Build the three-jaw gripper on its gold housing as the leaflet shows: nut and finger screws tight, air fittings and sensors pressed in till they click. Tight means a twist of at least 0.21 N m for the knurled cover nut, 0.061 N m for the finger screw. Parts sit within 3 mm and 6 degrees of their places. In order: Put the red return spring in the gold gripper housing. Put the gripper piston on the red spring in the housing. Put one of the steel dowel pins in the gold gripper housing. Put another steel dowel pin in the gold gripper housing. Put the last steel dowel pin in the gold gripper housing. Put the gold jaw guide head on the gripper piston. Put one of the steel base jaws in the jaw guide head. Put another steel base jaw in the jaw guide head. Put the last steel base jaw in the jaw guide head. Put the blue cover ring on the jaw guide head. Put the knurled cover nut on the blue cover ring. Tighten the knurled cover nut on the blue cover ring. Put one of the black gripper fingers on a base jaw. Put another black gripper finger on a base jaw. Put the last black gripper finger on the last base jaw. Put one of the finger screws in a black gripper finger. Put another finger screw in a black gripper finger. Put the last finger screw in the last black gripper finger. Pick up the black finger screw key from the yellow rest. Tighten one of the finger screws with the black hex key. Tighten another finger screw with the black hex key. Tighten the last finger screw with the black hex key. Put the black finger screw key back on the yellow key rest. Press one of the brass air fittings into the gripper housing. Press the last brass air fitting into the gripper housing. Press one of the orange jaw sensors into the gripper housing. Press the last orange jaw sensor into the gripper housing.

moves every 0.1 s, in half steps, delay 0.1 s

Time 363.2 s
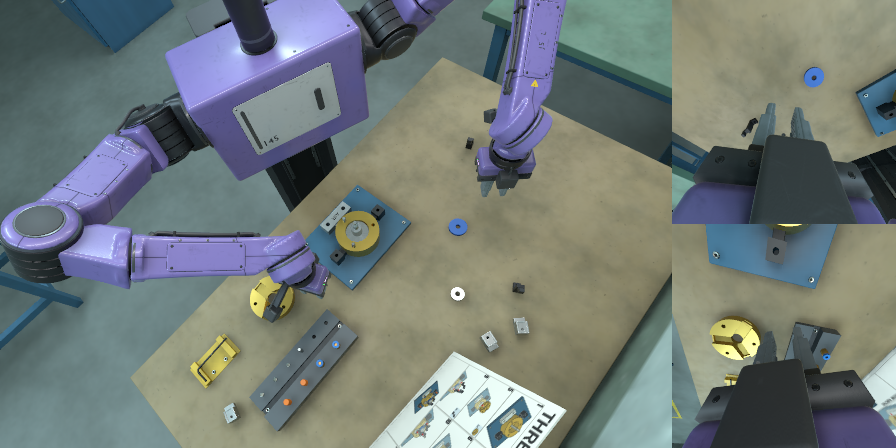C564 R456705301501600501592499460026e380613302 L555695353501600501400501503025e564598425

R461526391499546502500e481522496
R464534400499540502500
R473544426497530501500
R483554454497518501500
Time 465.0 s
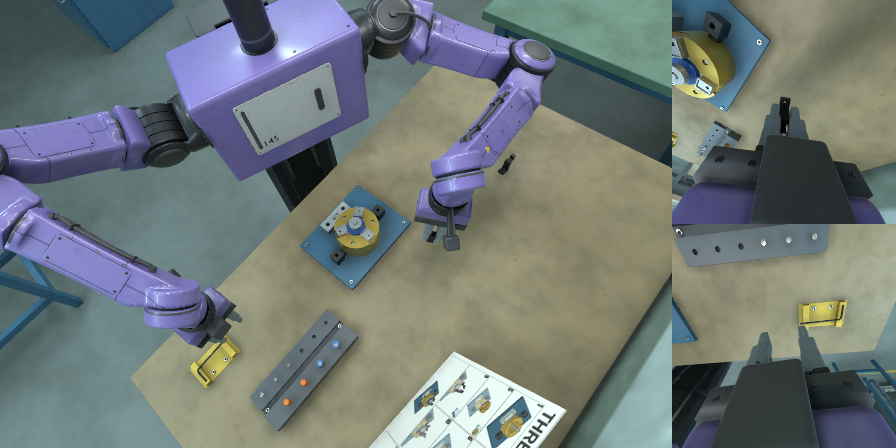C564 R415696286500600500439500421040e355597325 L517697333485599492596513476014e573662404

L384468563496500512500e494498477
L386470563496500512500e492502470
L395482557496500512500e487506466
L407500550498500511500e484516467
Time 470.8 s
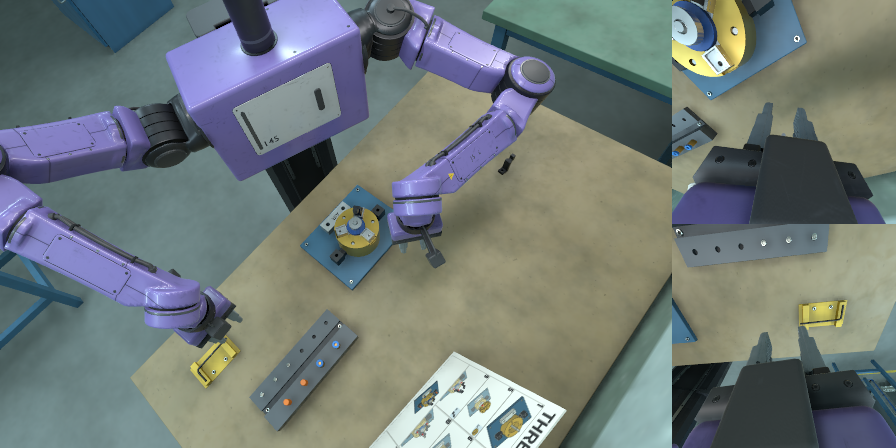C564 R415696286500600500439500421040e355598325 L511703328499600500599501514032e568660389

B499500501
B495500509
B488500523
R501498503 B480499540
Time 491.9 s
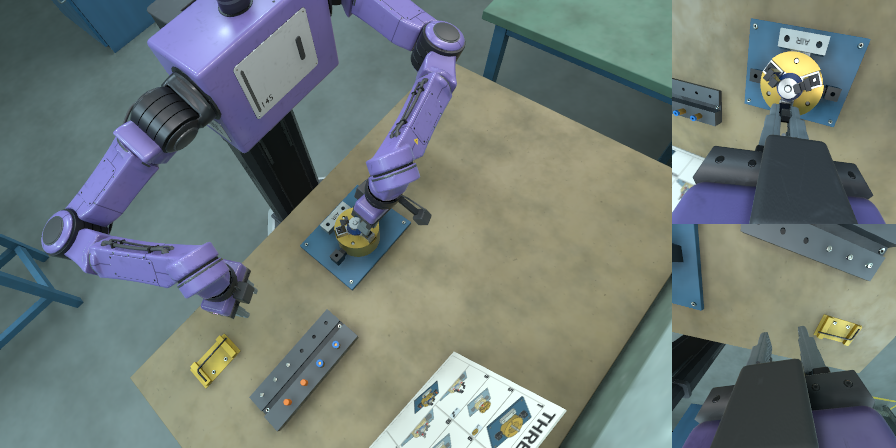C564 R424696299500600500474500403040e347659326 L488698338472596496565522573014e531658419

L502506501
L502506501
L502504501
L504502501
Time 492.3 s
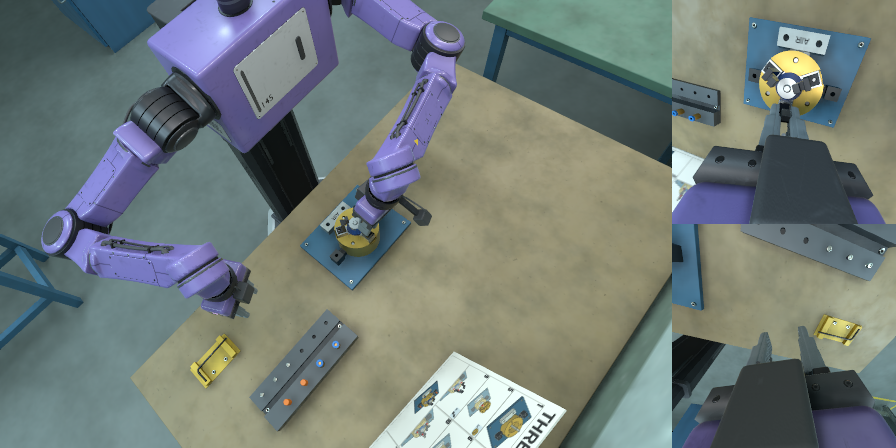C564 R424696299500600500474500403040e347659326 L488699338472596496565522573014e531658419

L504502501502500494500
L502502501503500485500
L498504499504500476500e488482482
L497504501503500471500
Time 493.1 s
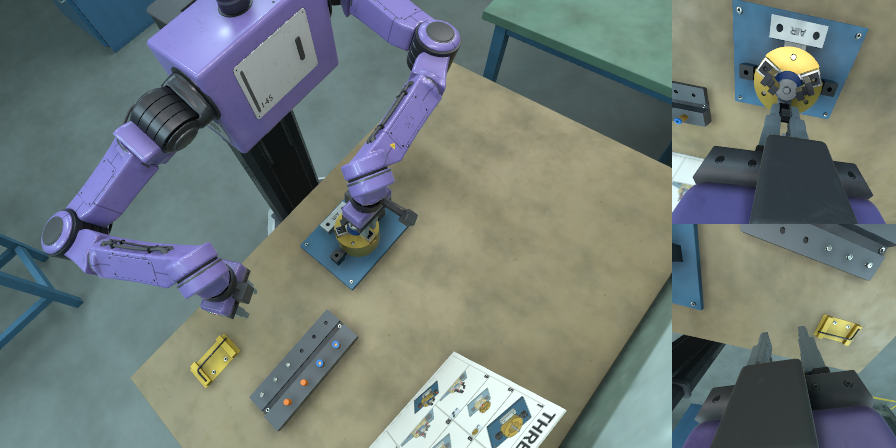C564 R424696299500600500474500403040e347659326 L487701338495600499568504573014e527652413

L497502501
L498502499501500498500
hold
hold
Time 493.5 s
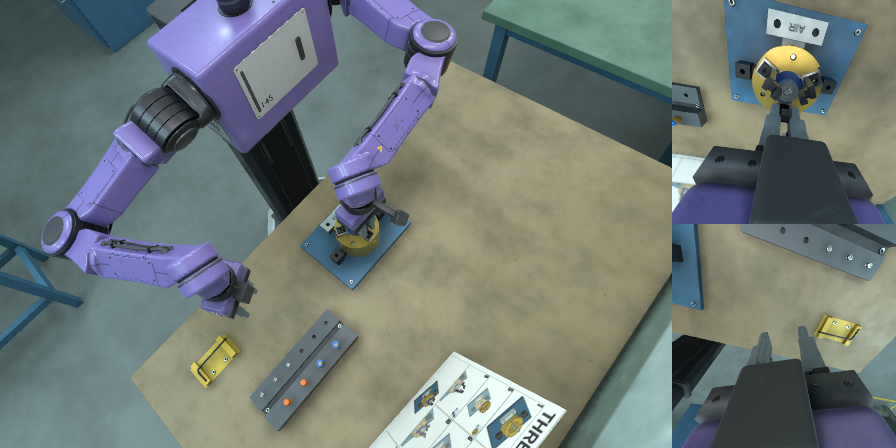C564 R424696299500600500474500403040e347659326 L487701338500600500568500573014e526651412

hold
L499502502500500500518
hold
hold
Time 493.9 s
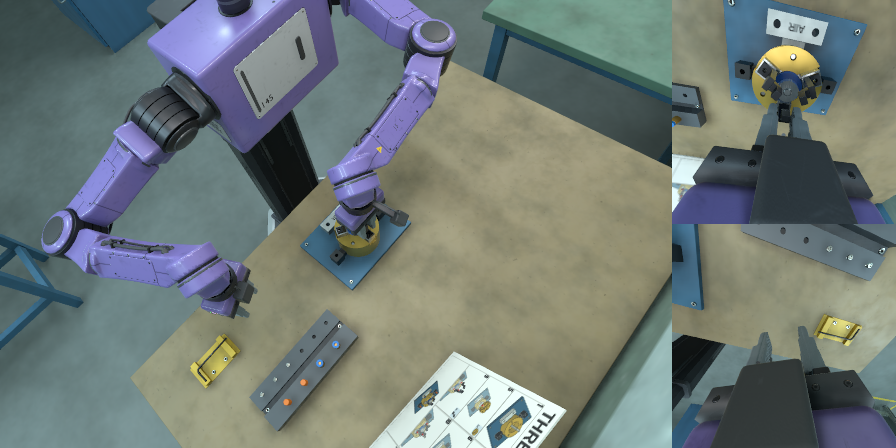C564 R424696299500600500474500403040e347659326 L487701338501600500568499573032e526651412

L500500500
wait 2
R506504492500488500484e502488494 L500482500e500498500
R512510482500472500500e506472485 L502462501
R522520464500450500500e512446472 L505430506500498500500
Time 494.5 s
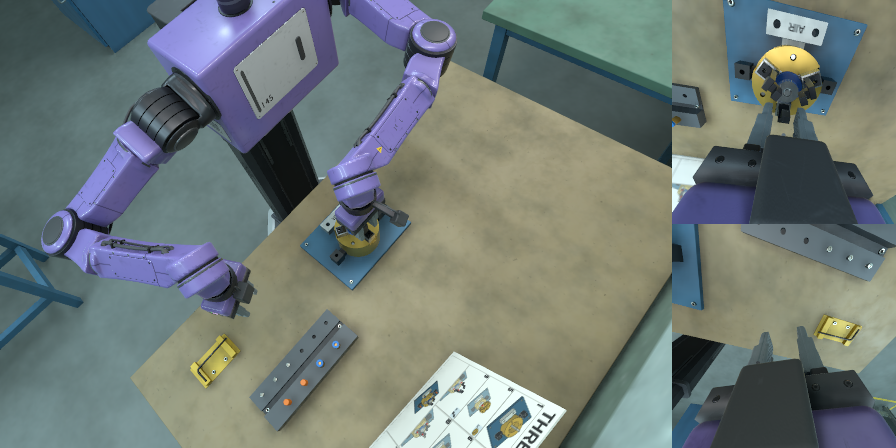C564 R425696298500600500478500402024e347657325 L487700338500600500568500573032e526650412

R530528453500430500500e523430463 L513414516500494500500
R539534440500414500500e536406455 L534428545500486500500
R545536434498402499500e552390449 L559456577500476500500
R549538429498396499500 L577484599502470501500
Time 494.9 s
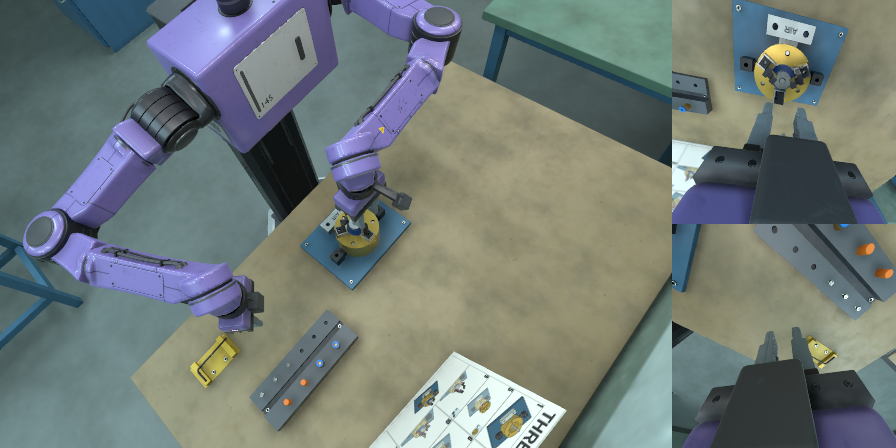C564 R430702289499600501521501402024e354641317 L490687343501600500564500577032e533642417

R551538430498394499500 L584498607502466501500
R548544434499400497500 L583504608502466501500e571492612
R542552439498412496500 L581506607502466501500e562498618
R531558456498436496500 L580504609502466501500e551500623
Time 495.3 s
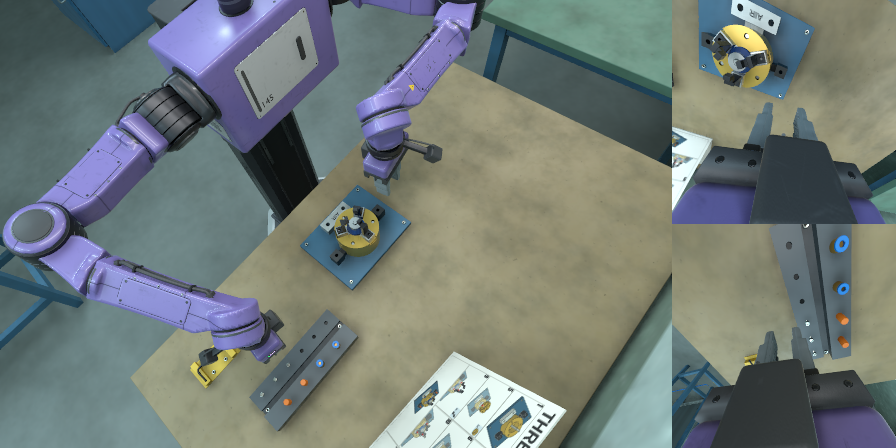C564 R439709277499600501575502434024e369627310 L505686361500600499547501588032e546641437

R518560474498460496500 L581504607503466499500e540496625
R508552488498480499500 L582504610503466499500e531498628
R502542497 L582506610503466499500e520498630
R501524498 L582504610503466499500e510498633
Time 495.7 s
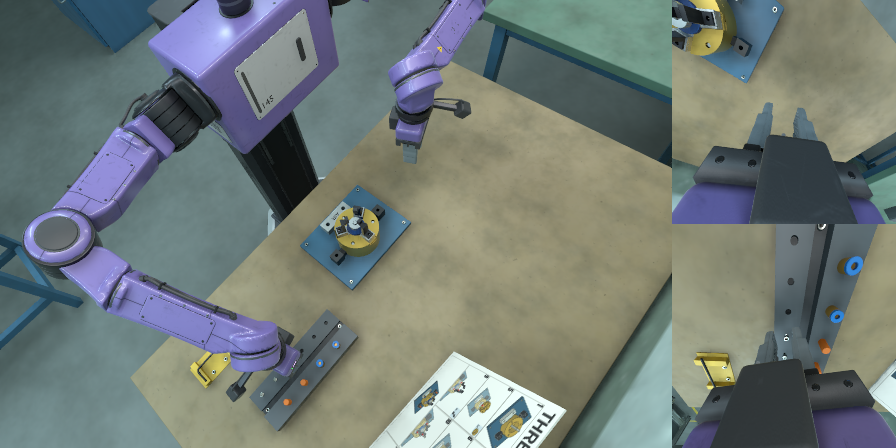C564 R442718272500600500588501453024e374628307 L517686378500600499530501595032e551640455

R498512499 L582506610502466501500e497498631
L581506607502466501500e486500629
R499500502 L581506607502466501500e476500627
L581506607503466499500e468498621
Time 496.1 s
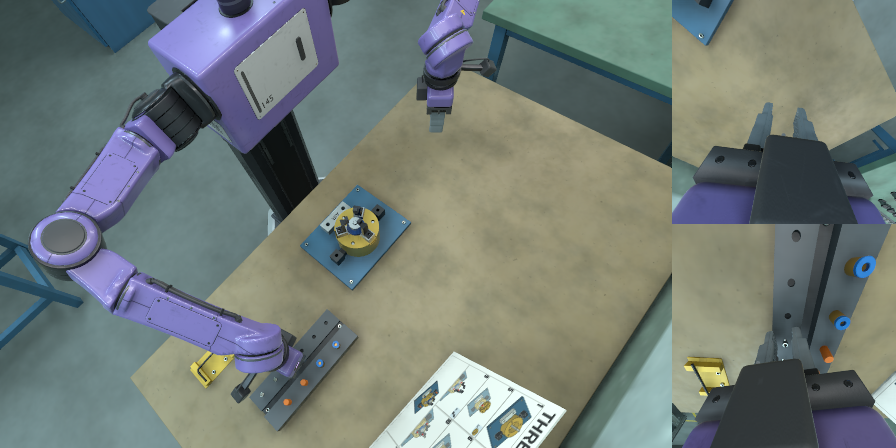C564 R442721272500600500589500454024e376628307 L534687399500600499507501600032e550640484

L581506607503466499500e460498614
L573518599503468499500e457500597
L561532584502474501500e458504578
L542542556502484501500e471506548
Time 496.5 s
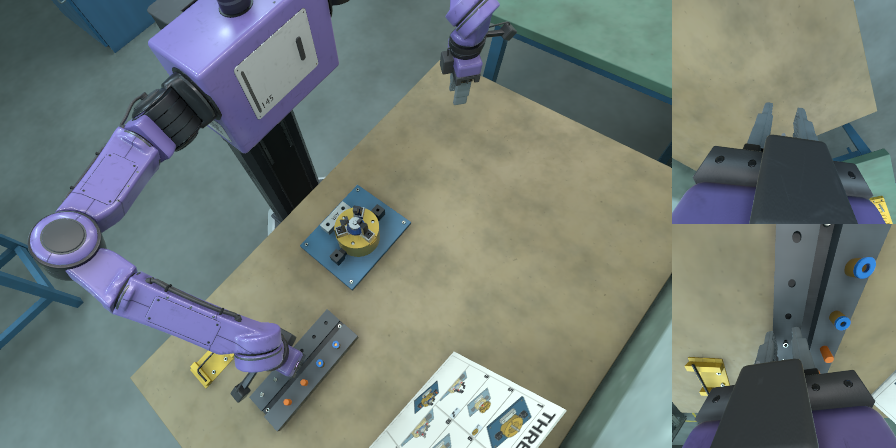C564 R442721272500600500589500454024e376628307 L547689417500600499487501599032e543640503

L523542530503492499500e484506523
L508528510e495504507
L503514502501498498500e499502502
Le499502502
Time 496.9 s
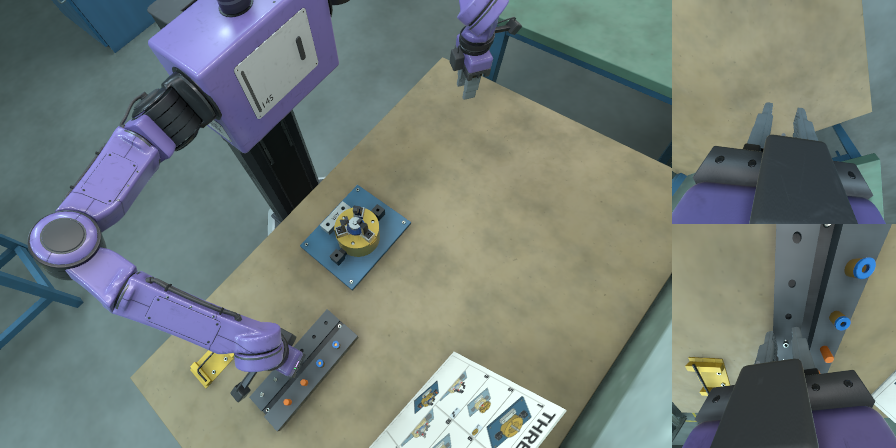C564 R442721272500600500589500454024e376628307 L551695423500600500482500598032e541641506

hold
L499500502
hold
hold
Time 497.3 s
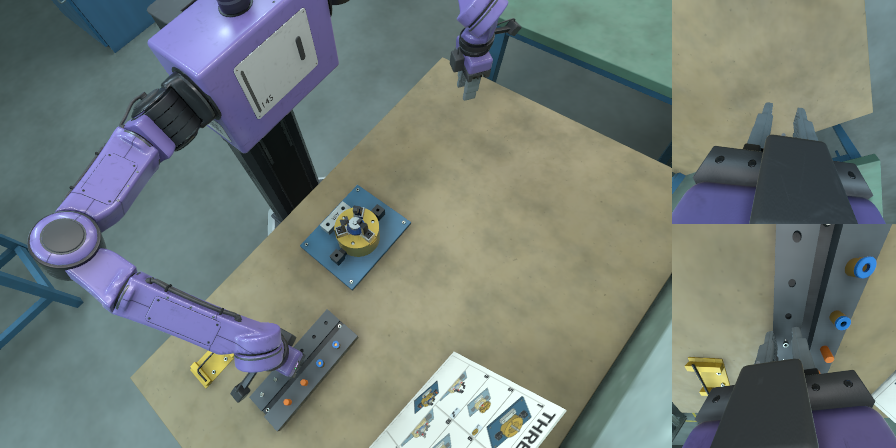C564 R442721272500600500589500454024e376628307 L551696423500600500482500598032e541641506

R500500500500500500476
hold
hold
hold
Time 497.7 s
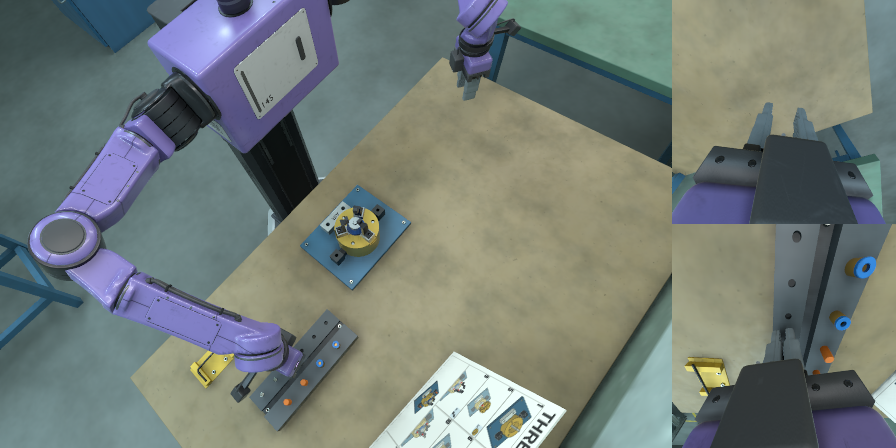C564 R442721272500600500589500454007e376628307 L551696423500600500482500598032e541641506

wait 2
R500492500
R500482500
R501460503
R505442511
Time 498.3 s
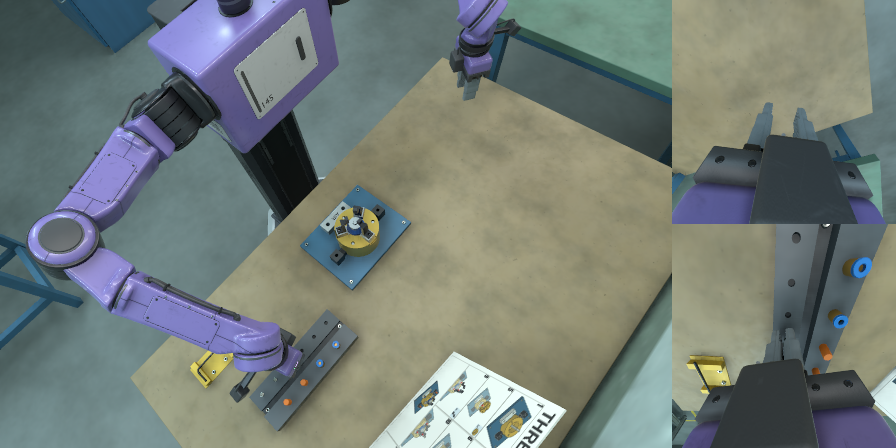C564 R442718272500600500589500454007e375627307 L551696423500600500482500598032e541641506

R512428528500498500500
R523426548500496500500
R535434573502492501500
R547444591502492501500
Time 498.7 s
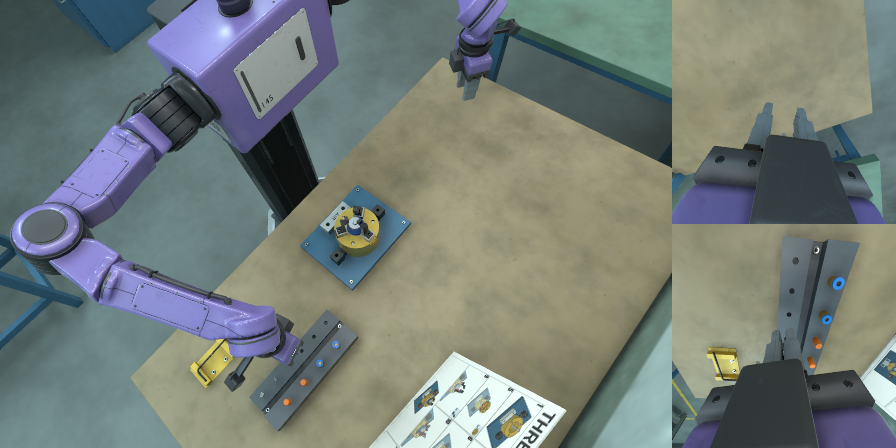C564 R445706280500600499590499456007e371624309 L551696423500600500482500598032e541641506

R552454604502490501500
R554458608500490500500e522470500
R553460610501490498500e530466502
R553460610503490499500e540460501
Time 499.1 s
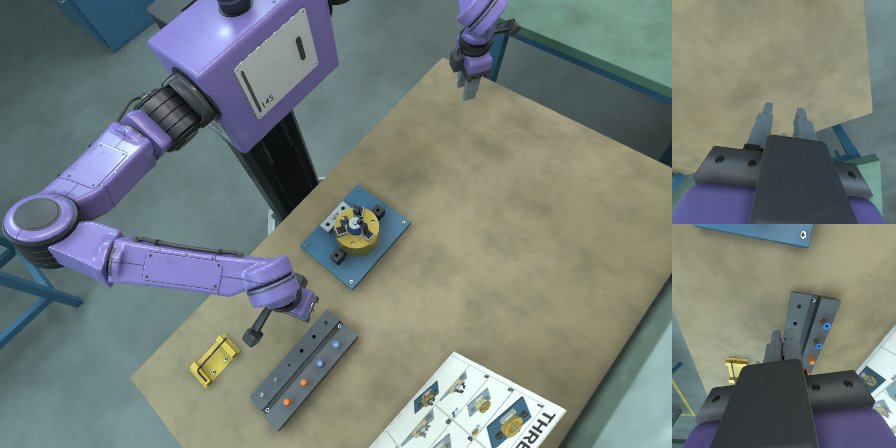C564 R455698298500600499592500461007e375618310 L551696423500600500482500598032e541641506

R553460610503490499500
R555462611503490499500
R555462611501490498500
R556460609501490498500e566450514
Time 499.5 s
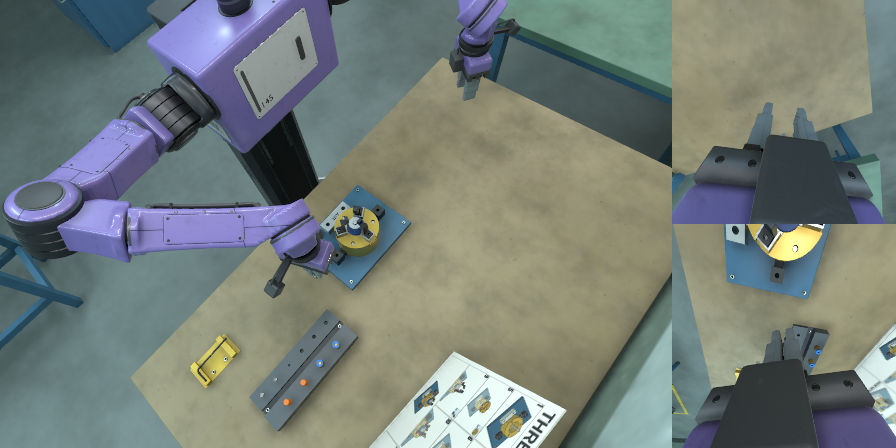C564 R464691318500600499594500467007e385608311 L551696423501600501482500598032e541641506

R553460610501490498500e570452519
R555460611503492499500e575454522
R555460611503492499500e577454529
R556462609503490499500e579458533
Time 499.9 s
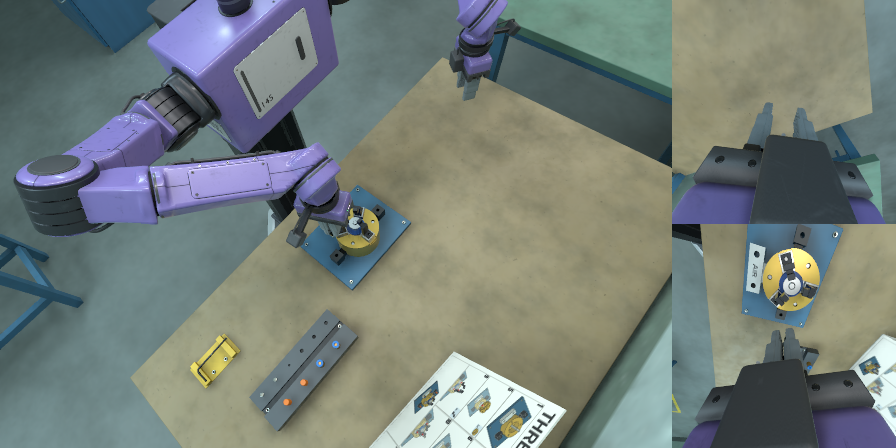C564 R473684335500600499596500471007e395602314 L551696423501600501482500598032e541641506

R552474604503490499500e578466535
R546490595503492499500e576476531
R537516574501494498500
R527540553501494498500
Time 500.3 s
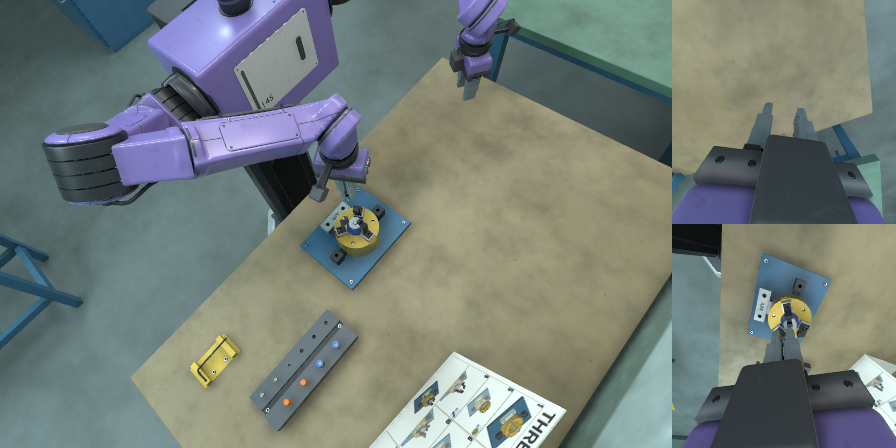C564 R482681354500600500597500477007e412594321 L551696423501600500482500598032e541641506

R516562530
R508572513
R502572504
R502564501e527528492
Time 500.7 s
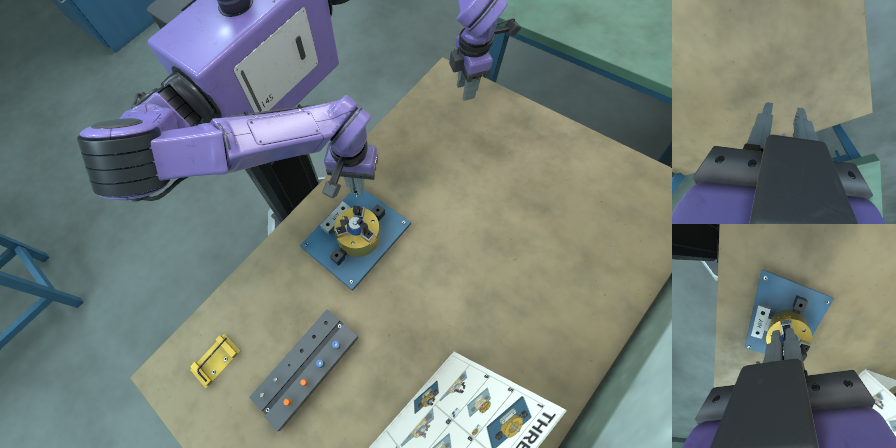C564 R484693357500600500598500479007e420597321 L551696423500600500482500598032e541641506

R502546501e520522492
R500532500
hold
hold
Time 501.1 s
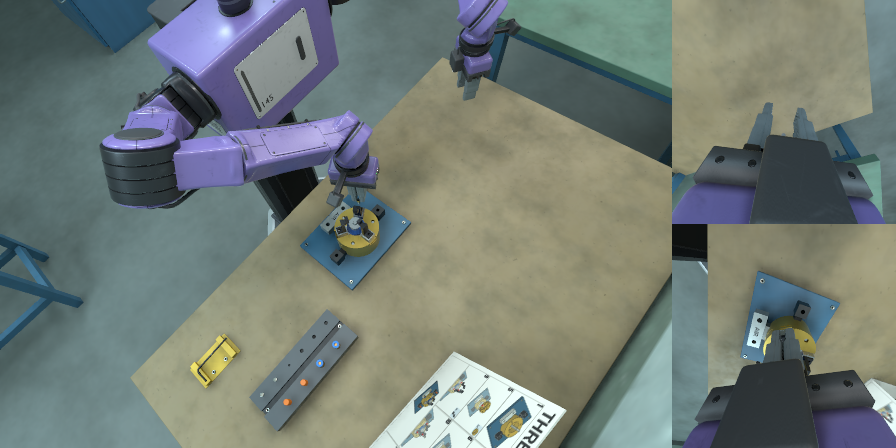C564 R484699358500600500598500479007e423600320 L551696423500600500482500598032e541641506

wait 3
R500500500
hold
hold
R498500499
R499502494
R498504489
R496504488
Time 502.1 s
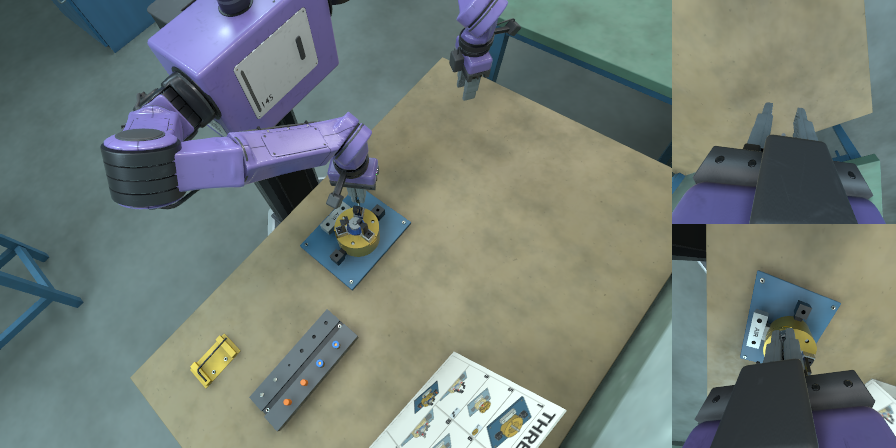C564 R484700357501600500598500479007e422601320 L551696423500600500482500598032e541641506

R498506489
R497508493499502502500
R499510497
R500512500
